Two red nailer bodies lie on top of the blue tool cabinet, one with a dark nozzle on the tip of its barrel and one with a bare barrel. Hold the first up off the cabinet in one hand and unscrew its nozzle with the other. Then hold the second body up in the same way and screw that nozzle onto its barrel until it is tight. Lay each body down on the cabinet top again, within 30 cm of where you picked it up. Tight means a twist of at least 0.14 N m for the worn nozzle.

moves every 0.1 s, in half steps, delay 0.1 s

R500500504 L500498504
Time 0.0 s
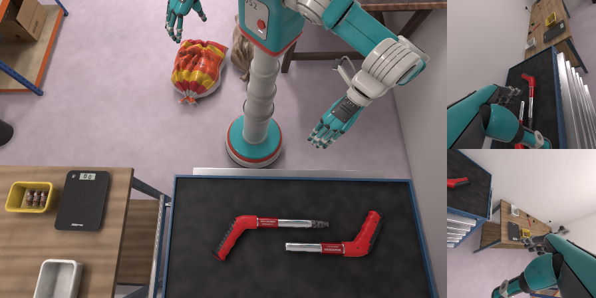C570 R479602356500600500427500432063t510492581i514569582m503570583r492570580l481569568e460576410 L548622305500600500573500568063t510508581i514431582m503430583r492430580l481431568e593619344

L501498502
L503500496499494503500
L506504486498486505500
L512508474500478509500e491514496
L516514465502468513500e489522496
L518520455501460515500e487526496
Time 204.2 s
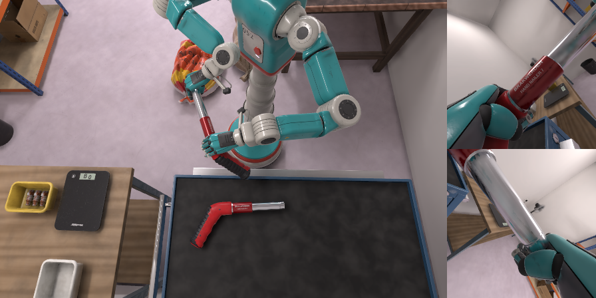C570 R471657348479598493407478469000t522542565i513527546m504524544r494522540l485524535e463612395 L483652308442581500578556527000t510475579i513465580m503466579r492470576l482456572e567645326

R510500506513502462500i501505491
R508498507513502462500t501502500m500505495l500505495 Lt503476486
R508498507514504462500m500506495
R508498507514504462500r500506496 Lt503478488l501501499
R510496506514502462500t500503500 Lt503479489i501512494r500502499l501502499
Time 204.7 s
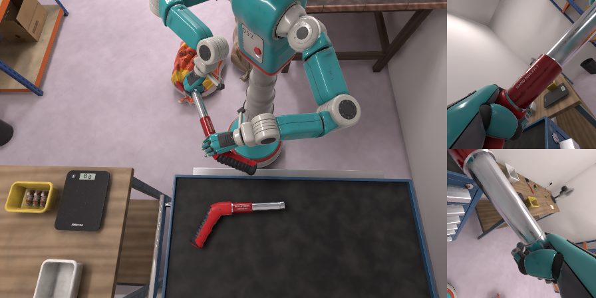C570 R475657349512599504406512468000t523542566i514527546m504524544r493523540l485524536e459614398 L482653308442582500579556527000t510472577i512466580m503466579r492470576l481457572e567645326

R508496507514502462500i500503490
R508496507514504462500m500505494
R508496507514504462500m500505494r499505494l500504495
R508494507514502462500i501502489 Lt503478488i499510496r501500500l501500500
R508494507514502462500
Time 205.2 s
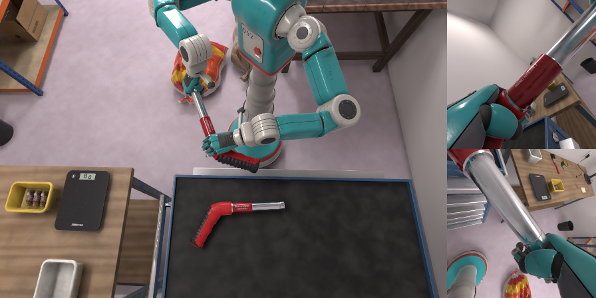C570 R478655350543589513415545471000t523543568i513529546m504526544r494524541l485525536e457618400 L483653308442582500579555527000t510472578i514466580m503466579r492471575l482458571e567645326

R508494507516502461500t501503498i501502489m500505493
R505494506516502461500i500503491 Li497507497r500501499
R505494506516502461500t500503498
R505492506516502461500r500504493 Li498512495l500499500
R505492506516502461500r500504492l500505496 Li500515493
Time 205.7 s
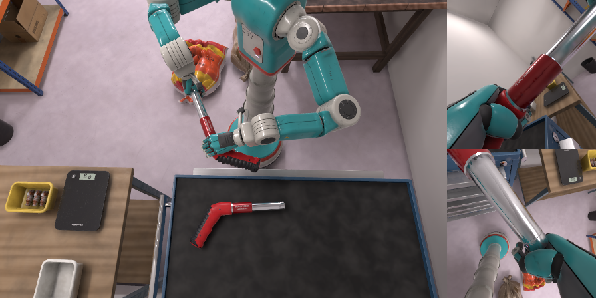C570 R480653350569569522435572477000t523543568i513527544m504528545r493525542l486524535e456622399 L483653307442582500579555527000t510472578i513464580m503466579r493471575l483458571e567645326

R505492506516502461500
R505494506513502469500t500503497m500503492
Rm500503491r499503491 Lt503477487i500512494
R503500505505502493500t500503497r499503490l500504497
Rt500503498
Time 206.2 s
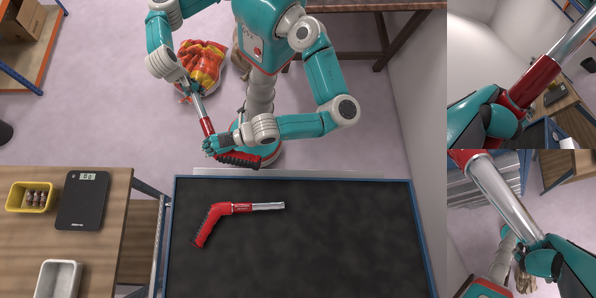C570 R482650351584547527455588484000t523543567i513527544m504528545r494525543l486525535e456626398 L483653307443582500579555527000t510474578i513466580m503466579r493471574l482457571e567645326

hold
Rt500499502i500499501m500498498r500499497l500500501
Rt499491509i500497516m500497506r500498500
Rt496475515i501510533m500506523r500499513l501498509
Rt491460513i502536536m499527534r499514531l499505525 Ll499499500
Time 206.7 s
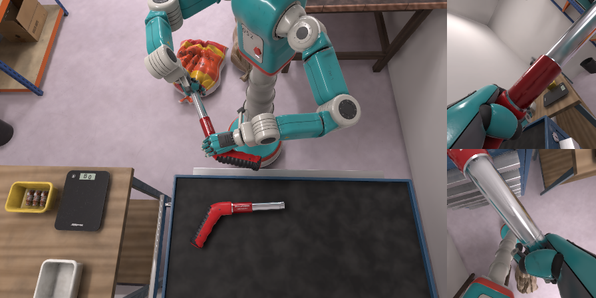C570 R482650351584547527456588485000t523537573i513523553m504525549r493523545l486523538e457626398 L483652308442582500579556527000t510473578i512466579m503466579r493471574l482457571e568645326

Rt489461505i502542523m500542529r498537534l497526532
Rt492473499i500532504m499536514r498546521l494543522
Rt494485496i499514497m499519501l496539505
Ri499506498m500507499r500514499l499520497
Rt498498499r500505499l501508496 Lr500499501l501501500
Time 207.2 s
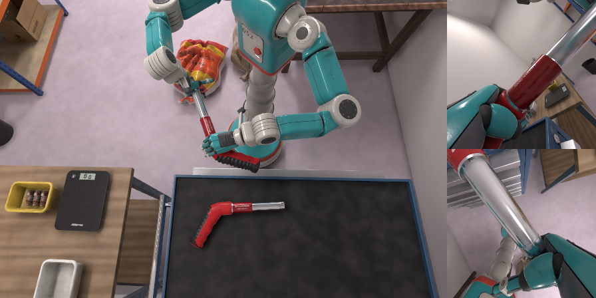C570 R482651351585546527457589486063t512494582i514567583m503567583r491566581l481561571e457626397 L483652308441581500578557527000t509473578i512466579m503466579r493471574l481456571e568645326

R496496509
R485492514t500501501m500501500e497488508
R470486520e494482514
R453480526
R444476535
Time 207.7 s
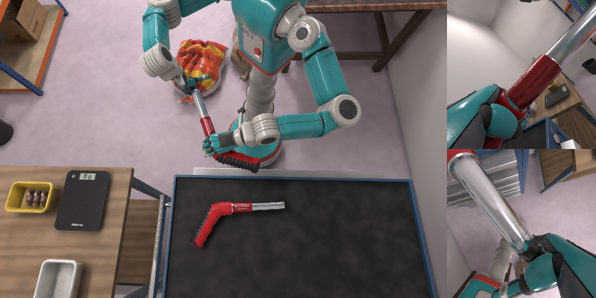C570 R477649353585545527457589486063t510492581i514569582m503570582r491570580l481569567e455623400 L483652308441581500578557527000t509473578i512466579m503466579r493470575l482456571e568645326

R441476543e487480527
R441476552e485474532 L510498497500496500500
R442476558e486476543 L524498486501488497500
R442476567e486476547 L545500469504478496500
R442476572e489472546 L565504452506466495500
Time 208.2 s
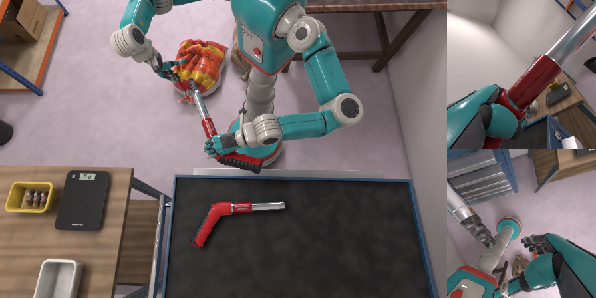C570 R461642365585545527457589486063t510492581i514569582m503570582r491570580l481569567e450617412 L486653305442581497577556532000t509473578i512466579m503466579r493470575l482456571e572643327

R444478575e493474548 L580506440505460493500
R442478576e496476542 L584504436507458492500
R449480568e500480531 L584504436507456492500
R462486553e502484517 L582504437507456492500
R477492534e503490505 L582506437507456492500
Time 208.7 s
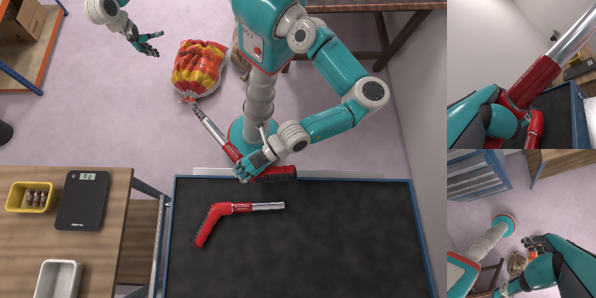C570 R447637381585545527457589486063t510492581i514569582m503570582r491570580l481569567e449611422 L504654289449585484565550558000t509473578i512466579m503466579r493470575l482456571e581634331

L584504436505456493500
L584506436505456493500
L582506437508456494500
L582504437508456494500
L582504437507456492500
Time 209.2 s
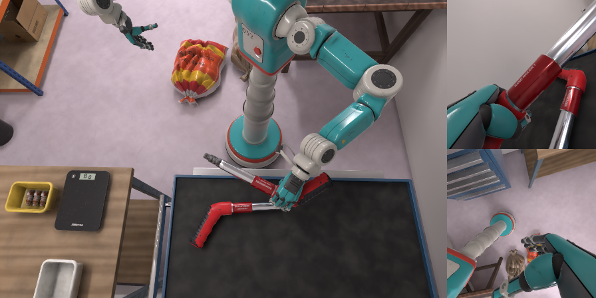C570 R444636385585545527457589486063t510492581i514569582m503570582r491570580l481569567e449610424 L528657269465589471537542583000t509473578i512466579m503466579r493470575l482456571e584629333

L581504435507456492500
L583504434507456492500
L574518443505460493500
L561540456506468495500
L538558474504480496500
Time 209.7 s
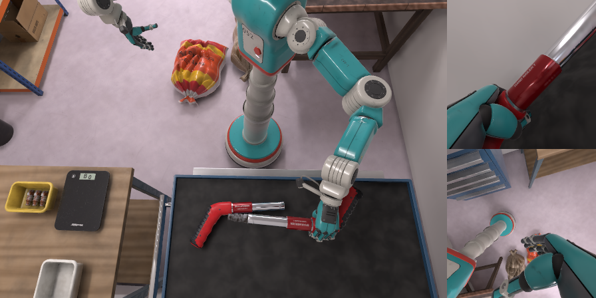C570 R444636385585545527457589486063t510492581i514569582m503570582r491570580l481569567e449610424 L549660251482592466506536593000t509473578i512466579m503466579r493470575l482456571e578638329

L516568492
L504564503
L501550506500498500500
L501534506
L499522507
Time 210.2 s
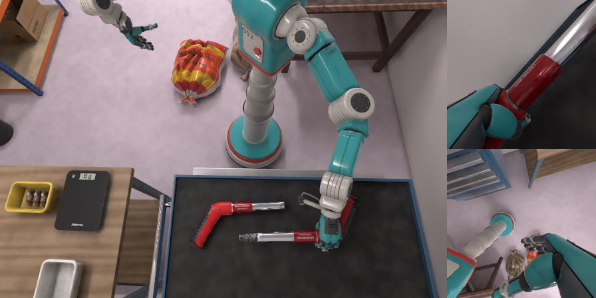C570 R444636385585545527457589486063t510492581i514569582m503570582r491570580l481569567e449610424 L552675248485593466500534594000t509473578i512466579m503466579r493470575l482456571e575644328

L499512507t502488495i501506498
Lt501500500i500500501
L501498506t500502500i500498500m500498500r500498500l500498500
Lt500502500i499497500m500495501r500495501l500496500
Li500498500l500496500
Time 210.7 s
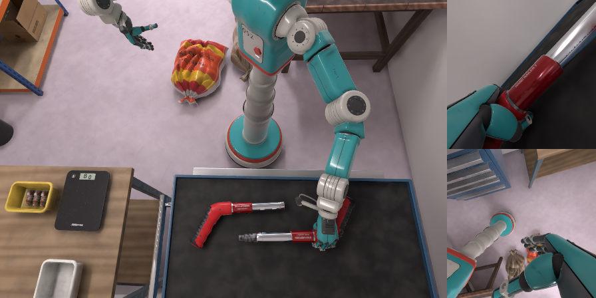C570 R444636385585545527457589486063t510492581i514569582m503570582r491570580l481569567e449610424 L552679248486593466500534594002t510476579i513463581m503466578r493470575l482456571e574645328

Lt500501500i499498500m500496501r500496501l500497500
Lt500502500i500498500m500497500r500496501
Ll500501500
Lt499501501l500501500
Li500501500
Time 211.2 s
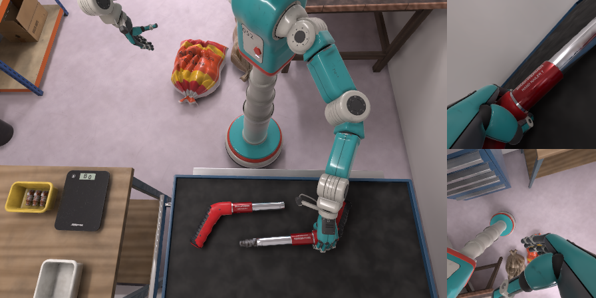C570 R444636385585545527457589486063t510492581i514569582m503570582r491570580l481569567e449610424 L552679248486593466500534594009t510478579i512459580m503459579r493463577l482452571e574645328

L499492507t499511503i500491502m500492502r500490502l500494501
L501486506t500515503i500487502m500490503r499489503l501495501
L501484506t501522502i501480501m500486503r499486503l500491501
Lt501524499i501482499m500486501r499485501l500490499
Lt501520498i501492500r500486500
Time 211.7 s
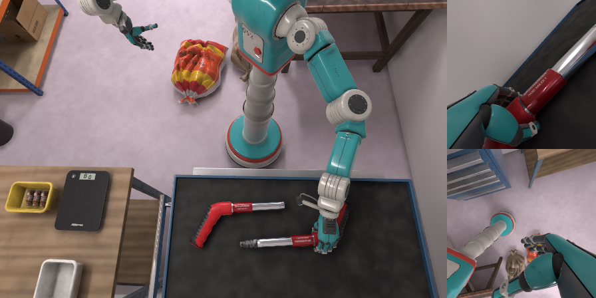C570 R444636385585545527457589486063t510492581i514569582m503570582r491570580l481569567e449610424 L552677248486593466500534594034t510491582i512445583m503449582r492450580l482446573e574644328

Lt501515497i501500500m500494500r500492500l500495498
hold
hold
L500504504498500501500t500506498
Lt500505498
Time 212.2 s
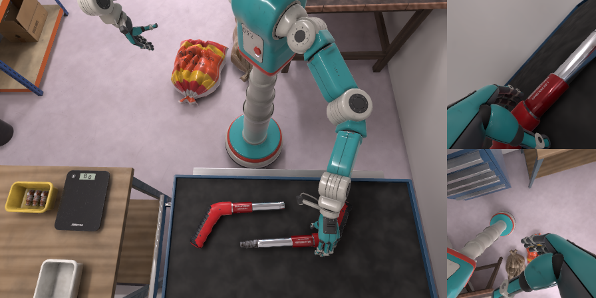C570 R444636385585545527457589486063t510492581i514569582m503570582r491570580l481569567e449610424 L552676248485593466500534594057t510505581i514438583m503438583r492438581l482438571e574644328

Lt500504499
Lt500503499
Lt500502500
L502496504
L502482504t500501500
R502498504 L502458504t500498500
L503436505t500495501
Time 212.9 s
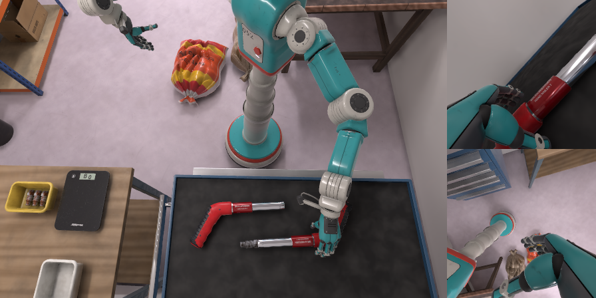C570 R444636385585545527457589486063t510492581i514569582m503570582r491570580l481569567e449610424 L552674248485593466500534594058t510506581i514438583m503438583r492438581l482438571e575644328

L513420507t500495501
L525414510
L538412510
L547410510
L546420511
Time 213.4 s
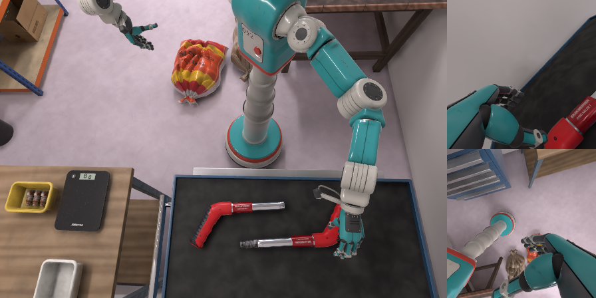C570 R444636385585545527457589486063t510492581i514569582m503570582r491570580l481569567e449610424 L558653249485593466500535594052t510500582i514438583m503438583r492438581l482438571e578636329

L534440510
L521464507
L510484506
hold
hold
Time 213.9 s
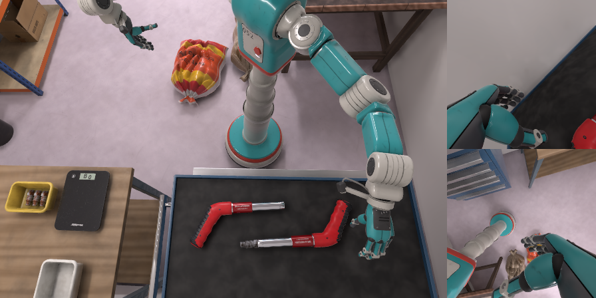C570 R444636385585545527457589486063t510492581i514569582m503570582r491570580l481569567e449610424 L565642250485593466500535594052t510500582i514438583m503438583r492438581l482438571e579633329

hold
hold
hold
hold
hold
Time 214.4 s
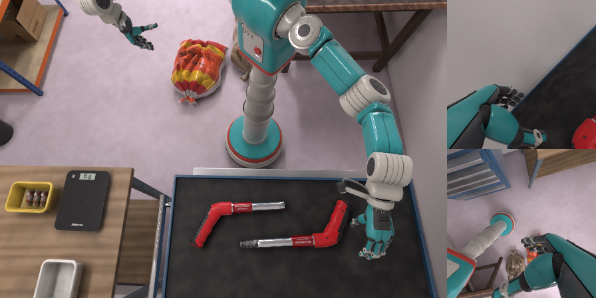C570 R444636385585545527457589486063t510492581i514569582m503570582r491570580l481569567e449610424 L565642250485593466500535594052t510500582i514438583m503438583r492438581l482438571e579633329

hold
hold
hold
hold
hold
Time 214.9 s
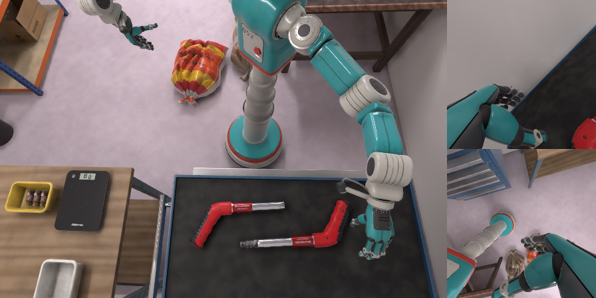C570 R444636385585545527457589486063t510492581i514569582m503570582r491570580l481569567e449610424 L565642250485593466500535594052t510500582i514438583m503438583r492438581l482438571e579633329

done
